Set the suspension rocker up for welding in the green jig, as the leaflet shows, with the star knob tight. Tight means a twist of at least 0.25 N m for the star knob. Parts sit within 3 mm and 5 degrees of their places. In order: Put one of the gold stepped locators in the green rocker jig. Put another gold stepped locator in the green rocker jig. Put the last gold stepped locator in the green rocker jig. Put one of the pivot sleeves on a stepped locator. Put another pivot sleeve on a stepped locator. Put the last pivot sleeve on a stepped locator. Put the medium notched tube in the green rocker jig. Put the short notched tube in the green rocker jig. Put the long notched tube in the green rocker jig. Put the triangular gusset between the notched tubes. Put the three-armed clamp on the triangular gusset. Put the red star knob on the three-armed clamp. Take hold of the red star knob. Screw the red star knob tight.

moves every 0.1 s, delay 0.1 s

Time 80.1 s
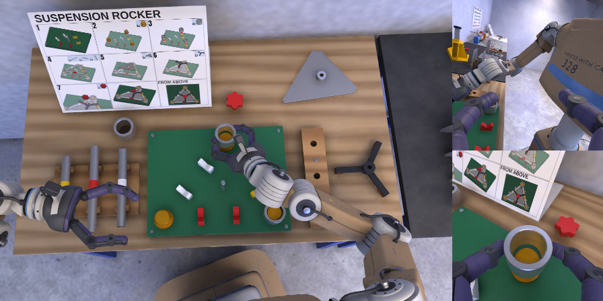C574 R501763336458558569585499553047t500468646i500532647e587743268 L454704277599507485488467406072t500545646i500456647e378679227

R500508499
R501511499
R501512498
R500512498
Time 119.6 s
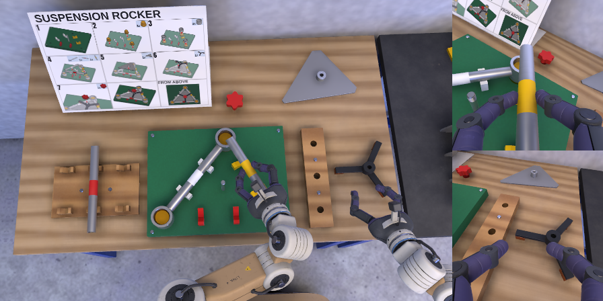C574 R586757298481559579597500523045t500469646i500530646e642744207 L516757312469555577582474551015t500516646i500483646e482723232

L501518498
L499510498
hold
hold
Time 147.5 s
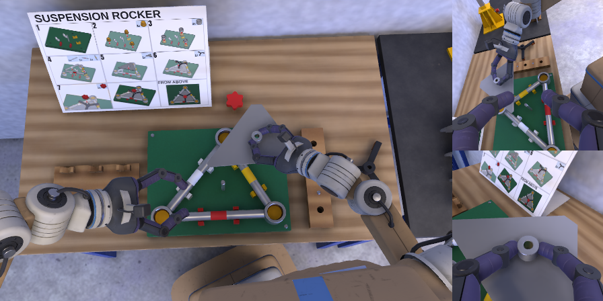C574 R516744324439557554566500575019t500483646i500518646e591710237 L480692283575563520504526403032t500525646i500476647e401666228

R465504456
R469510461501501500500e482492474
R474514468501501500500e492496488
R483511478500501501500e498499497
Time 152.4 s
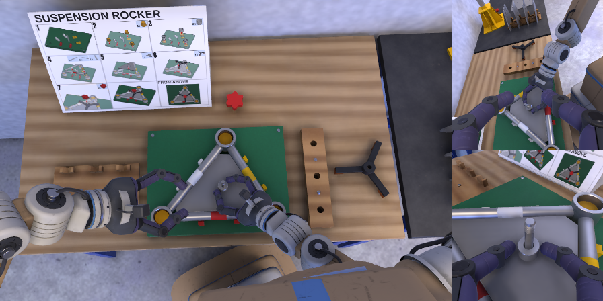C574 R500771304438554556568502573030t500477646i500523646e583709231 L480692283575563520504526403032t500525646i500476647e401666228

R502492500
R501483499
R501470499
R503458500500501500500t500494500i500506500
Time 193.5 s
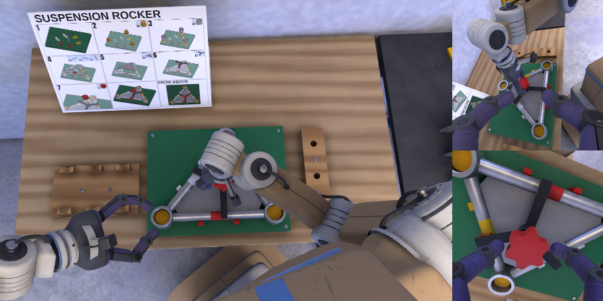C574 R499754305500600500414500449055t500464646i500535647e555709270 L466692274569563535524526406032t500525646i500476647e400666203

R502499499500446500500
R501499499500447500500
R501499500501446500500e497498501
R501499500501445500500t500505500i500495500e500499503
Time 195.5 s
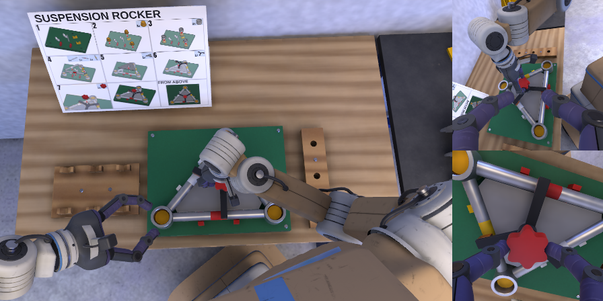C574 R499754306500600500400500492040t500471646i500528646e559709276 L466692274569563535524526406032t500525646i500476647e400666203

R501499498500555500500t500507498i500489497
R501499499500555500500
R501499499500555501500
R501499498500554501500i500488497
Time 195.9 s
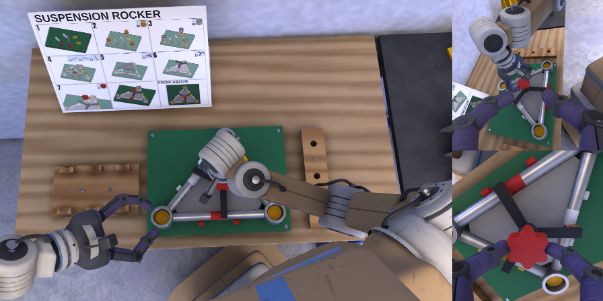C574 R499754306500600501427500569040t500471646i500528646e560708280 L466692274569563535524526406032t500525646i500476647e400666203

R500499499499554500500t500509498i500487497
R500499499499554500500i500485496
R500499499500555500500t500510498i500483496e495495513
R500499499500555500500
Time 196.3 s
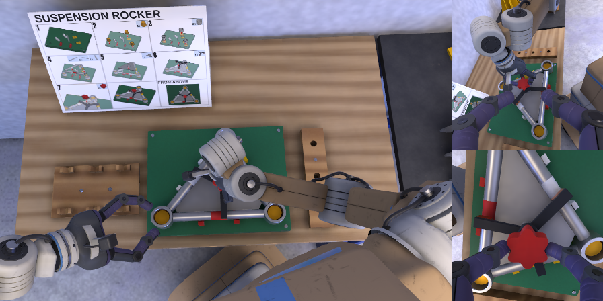C574 R499755305500600500501500600040t500472645i500528646e558707285 L466692274569563535524526406032t500525646i500476647e401666203

R500499499500554500500i500484496
R500499499500554500500i500485497
R500499500500554500500t500509498i500486497
R501499500500554500500t500506499i500490498e496498504
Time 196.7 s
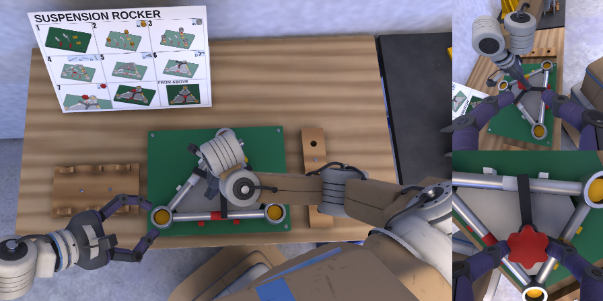C574 R499755305500600500574500568040t500472646i500528646e557705289 L466692274569563535524526406032t500525646i500476647e400666203

R501499500500554500500t500502499i500496499e498500499
R501499500500551500500t500499500i500501500
R501499500500533500500t500497500i500503500e498500499
Rt500495500i500505500
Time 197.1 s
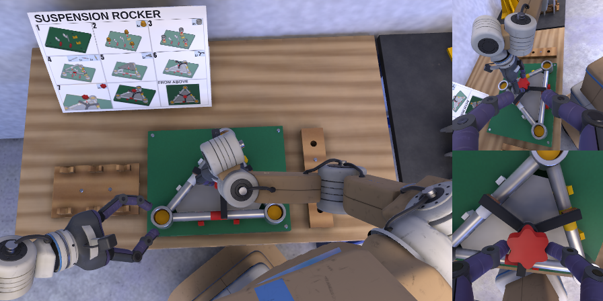C574 R499755305500600500600500499043t500470646i500530646e557705290 L466692274569563535524526406032t500525646i500476647e400666203

Rt500494500i500506500
hold
R501498499501496500500i500502500
R501498499501477500500
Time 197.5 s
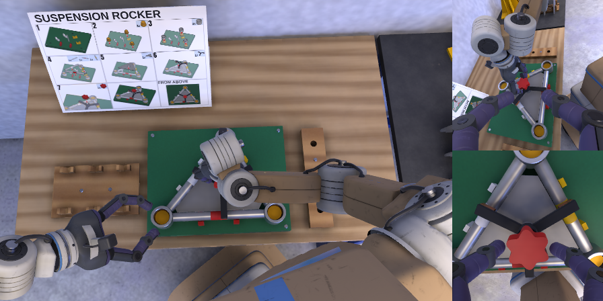C574 R499755305500600500600500495054t500464646i500535646e557705289 L466692274569563535524526406032t500525646i500476647e400666203

R501499499500457500500
R501499499500447500500
R502499499500446500500
R501499499500445500500
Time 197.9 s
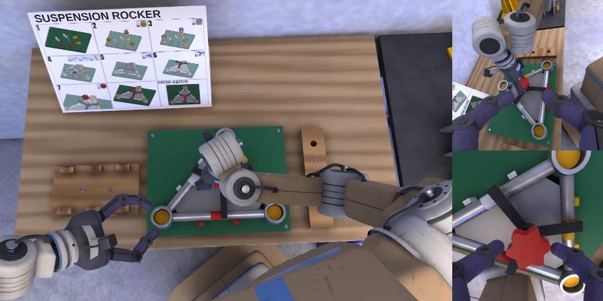C574 R499755305500600500583500556055t500464646i500535646e558707285 L466692274569563535524526406032t500525646i500476647e400666203

R501498499500445500500
R501498500500445501500
R501499500500446501500
R501499499500446500500
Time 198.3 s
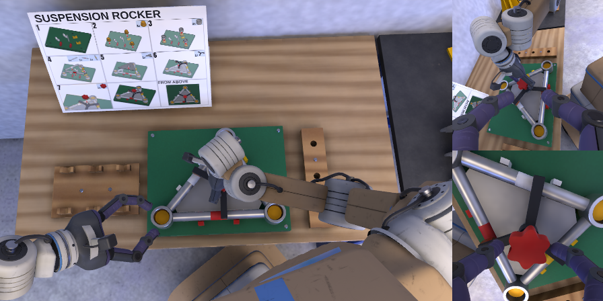C574 R499755305500600500516500599055t500464646i500535646e559708280 L466692274569563535524526406032t500525646i500476647e400666203

R501499499500445500500
R502499499500445500500
R501499500500445500500
R501499500500446500500
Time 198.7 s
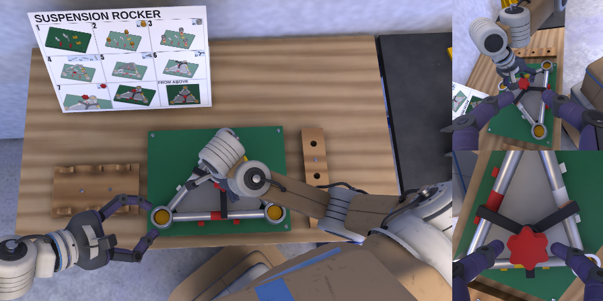C574 R499755305500600500437500578055t500464646i500535646e559709276 L466692274569563535524526406032t500525646i500476647e400666203

R501499499500446500500
R501499499500445500500
R501499499500446500500
R502499500500446500500
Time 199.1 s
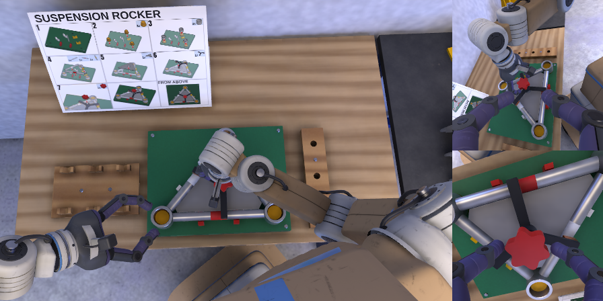C574 R499755305500600500401500517055t500464646i500535646e558709273 L466692274569563535524526406032t500525646i500476647e400666203

R501498500500446501500
R501498500500445500500
R501499499501445500500
R501499499501445500500
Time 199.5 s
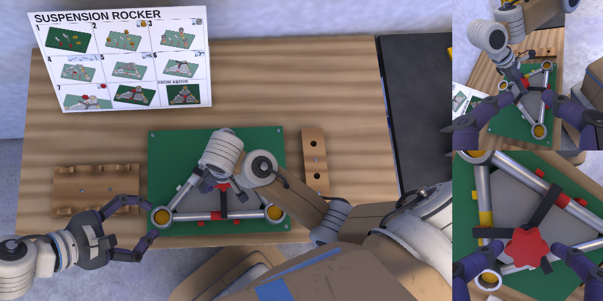C574 R499754305500600500420500440055t500464646i500535646e555709270 L466692274569563535524526406032t500525646i500476647e400666203

R501499499500447500500
R502499500500446500500e496499501
R501499500500445500500t500505500i500495500e500499503
R502499500500446500500e500499503
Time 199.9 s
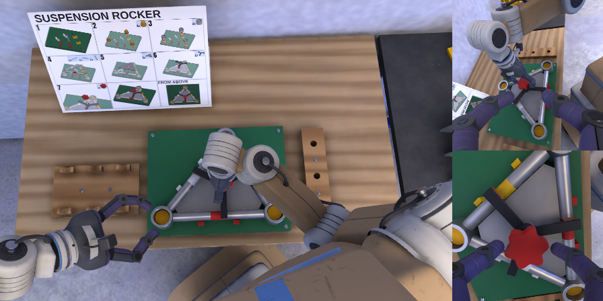C574 R499755305500600500491500400055t500464646i500535646e553709267 L466692274569563535524526406032t500525646i500476647e400666203

R501498499500449500500t500505500
R501498499501468500500t500505500i500495500
R501499500501493500500i500495499e503501504
R502499500500521500500t500510498i500485497
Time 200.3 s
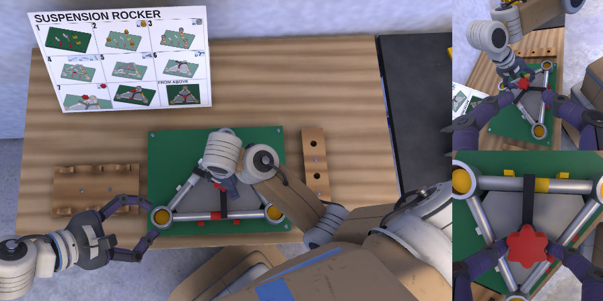C574 R499754305500600500556500417043t500470646i500530646e553709268 L466692274569563535524526406032t500525646i500476647e400666203

R502499499500543500500t500515495i500477493
R501499499500553500500i500479494
R501499500500556501500t500514496i500481495
R502499500500556501500t500512497i500484496
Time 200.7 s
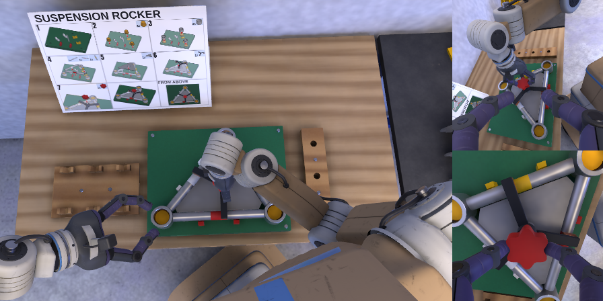C574 R499755305500600500497500400040t500471646i500527646e556709270 L466692274569563535524526406032t500525646i500476647e400666203

R502499499500556500500i500485496
R501499499500555500500t500510498i500486497
R501499499500554500500i500487497
R502499499500554500500t500510498i500488497
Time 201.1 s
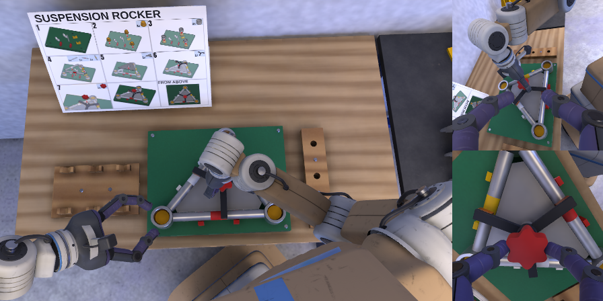C574 R499755305500600500430500428040t500471646i500527646e558709273 L466692274569563535524526406032t500525646i500476647e400666203

R502499499500555500500t500509498i500489497
R502499499500555500500
R501499499500554501500t500508498i500490498
R501499499500555501500i500489498
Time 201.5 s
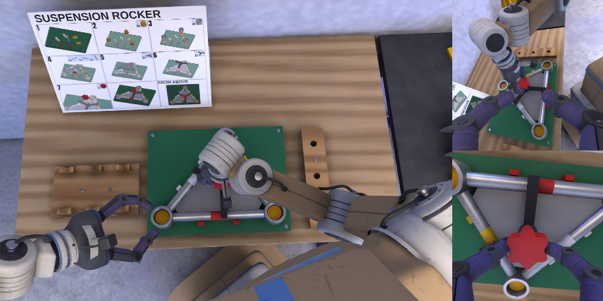C574 R499755306500600501401500512040t500471646i500528646e559709277 L466692274569563535524526406032t500525646i500476647e400666203

R501499499499555500500
R501499499499554500500
R500499499500555500500e497496513
R500499499500555500500
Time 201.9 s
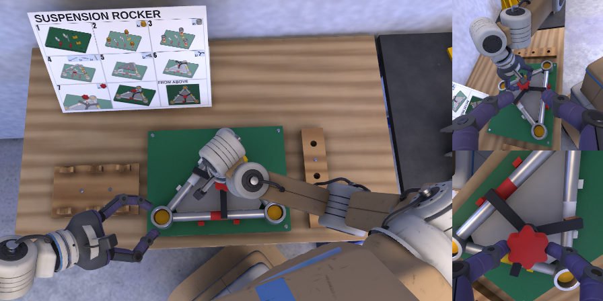C574 R499755305500600500442500582040t500471646i500528646e559708282 L466692274569563535524526406032t500525646i500476647e400666203

R501499499500554500500
R501499499500554500500
R500499499500554500500
R500499499500555500500
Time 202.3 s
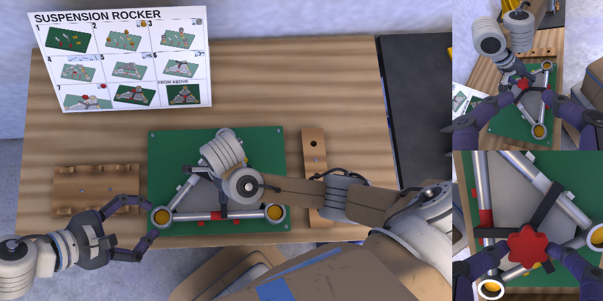C574 R499755305500600500510500599040t500471646i500528646e558707285 L466692274569563535524526406032t500525646i500476647e400666203

R501499499500554500500t500507499
R501499500500555501500
R501499500500555500500t500505499i500492498e496498502
R501499499500555500500t500502499i500497499
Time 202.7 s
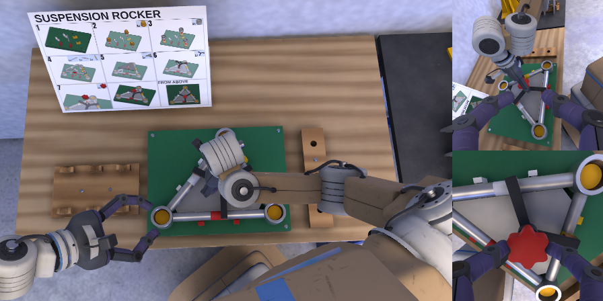C574 R499755305500600500580500560041t500471646i500528646e557705289 L466692274569563535524526406032t500525646i500476647e400666203

R501499499500551500500t500499500i500501500e498500498
R501499500500532500500t500497500i500503500
R501499499500511500500t500495500i500505500
Rt500494500i500506500
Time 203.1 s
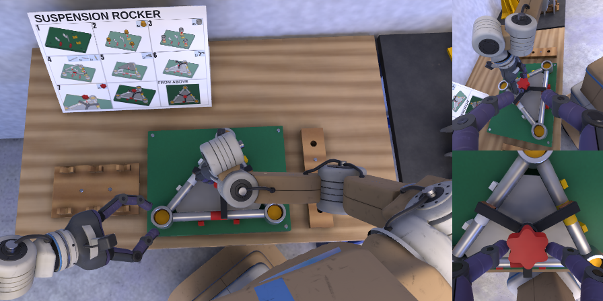C574 R499755305500600500600500495045t500469646i500531646e557705289 L466692274569563535524526406032t500525646i500476647e400666203

Rt500496500
R501498500500496501500
R501498500500477500500i500501500
R501499499500456500500
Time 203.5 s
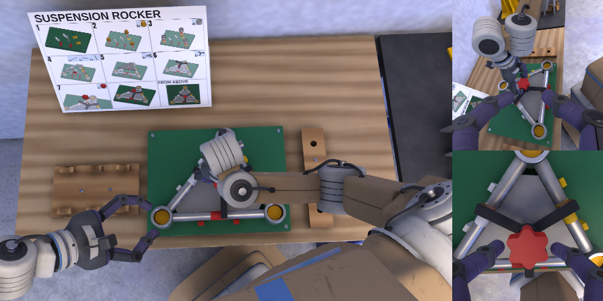C574 R499755305500600500600500501055t500464646i500536646e557705288 L466692274569563535524526406032t500525646i500476647e400666203

R501499499500448500500
R502499499500446500500
R501498499500445501500
R501499500500445501500
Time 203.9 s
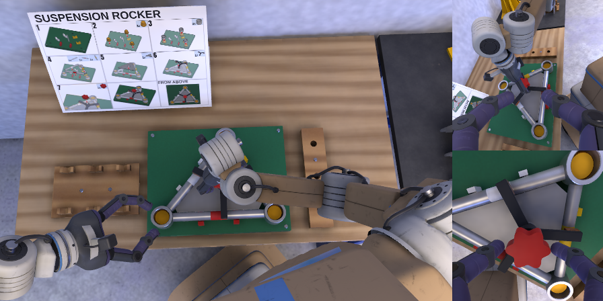C574 R499755305500600500578500563055t500464646i500536646e558707285 L466692274569563535524526406032t500525646i500476647e400666203

R501499500501445500500
R501499499501444500500
R502499499500445500500
R502499500500445500500
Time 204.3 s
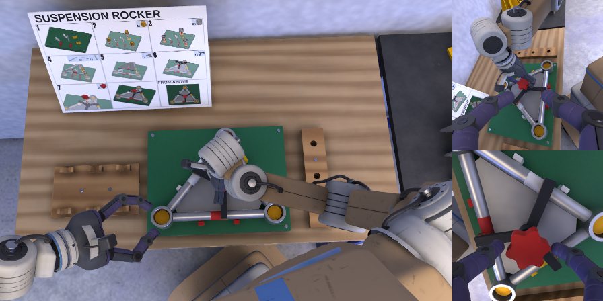C574 R499755305500600500495500600055t500464646i500536646e559708279 L466692274569563535524526406032t500525646i500476647e400666203

R501499500500445500500
R500498499500446500500
R501499499500447500500
R501499499500446500500
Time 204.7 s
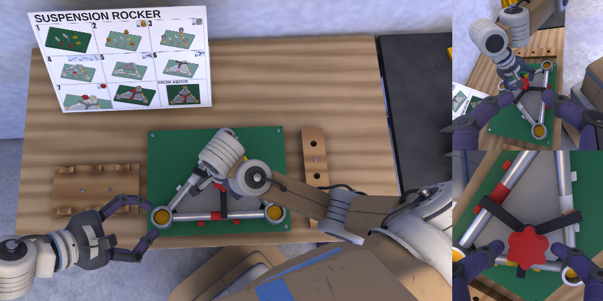C574 R499755305500600500423500564055t500464646i500536646e559709275 L466692274569563535524526406032t500525646i500476647e401666203

R502499499500446500500
R502499499500447500500
R501498500500445500500
R501498500500445500500
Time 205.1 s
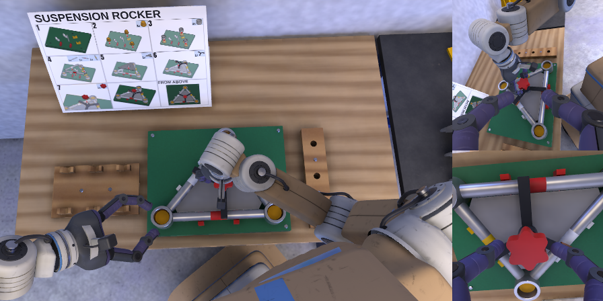C574 R499755305500600500401500487055t500464646i500536646e557709271 L466692274569563535524526406032t500525646i500476647e401666203

R501499499500446500500
R501499499500446500500
R501499500500445500500
R501499500500446500500
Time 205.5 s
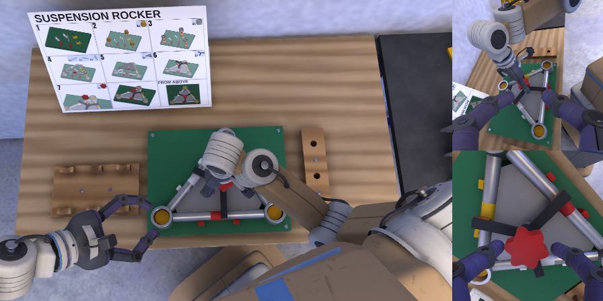C574 R499755305500600500434500425055t500464646i500536646e555709269 L466692274569563535524526406032t500525646i500476647e401666203

R501499500501446500500e496499500
R501499499501445500500t500505500i500495500e500500503
R502499499500445500500e501500503
R502498500500449500500t500505500i500495500
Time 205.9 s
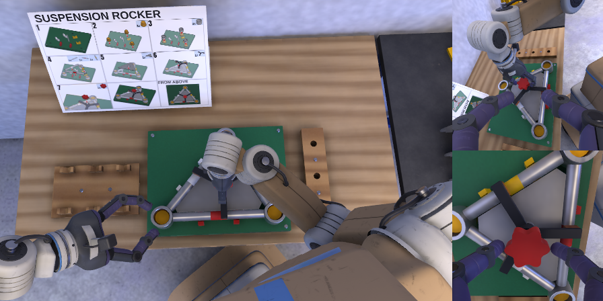C574 R499755305500600500509500400053t500465646i500535646e553709268 L466692274569563535524526406032t500525646i500476647e400666203

R501498500501469500500t500505500i500495500
R501499499500493500500t500505500i500495500e501501503
R501499499500521500500t500501500i500495500
R501499499500543500500t500505499i500494499
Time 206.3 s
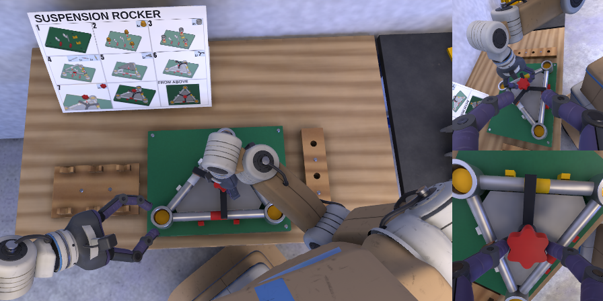C574 R499755305500600500550500413042t500470646i500529647e554709268 L466692274569563535524526406032t500525646i500476647e400666203

R502499500500552500500t500514496i500482495
R502499500500554500500t500523492i500471489
R501499499500553500500t500524491i500467487
R502499499500554501500t500525491i500467486
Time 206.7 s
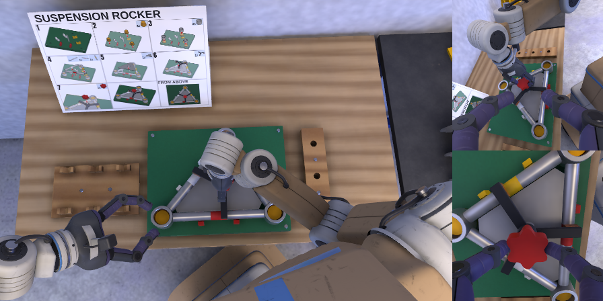C574 R499755305500600500486500401039t500472646i500527646e556709270 L466692274569563535524526406032t500525646i500476647e400666203

R502499499500553501500
R501499499500554500500
R501499499500553500500
R501499499500553500500
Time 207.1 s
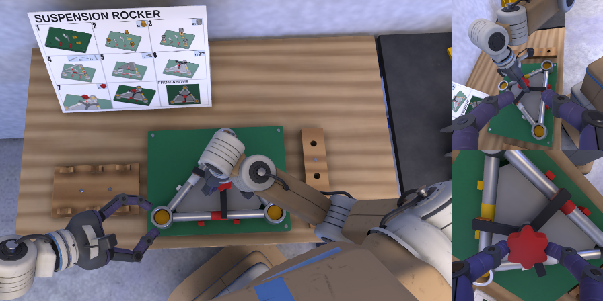C574 R499755305500600500418500443039t500472646i500527646e558709273 L466692274569563535524526406032t500525646i500476647e400666203

R501499499499554500500
R501499499499554500500
R501499498500553500500
R501499498500553500500
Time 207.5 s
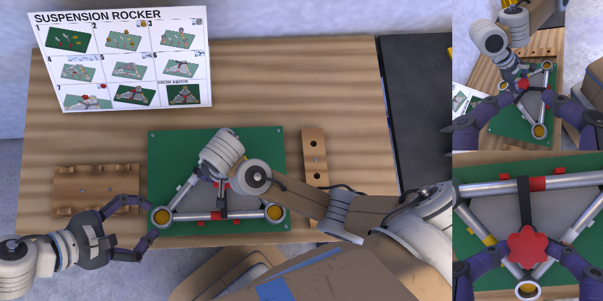C574 R499755306500600500402500520039t500472646i500527646e559709277 L466692274569563535524526406032t500525646i500476647e400666203

R501499499500553500500
R500498499500553500500
R500499499500554500500
R500499499500553501500
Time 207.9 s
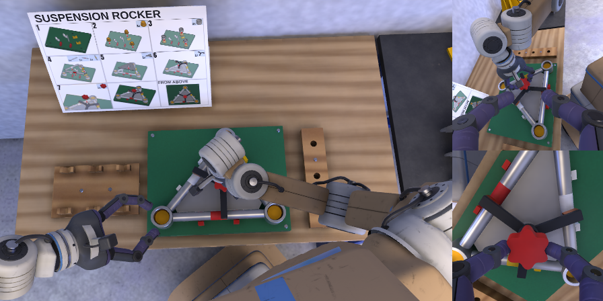C574 R499755305500600500447500585039t500472646i500527646e559708281 L466692274569563535524526406032t500525646i500476647e400666203

R500498499501553500500e496495512
R500498499500553500500
R500499499500554500500
R501499499500552500500
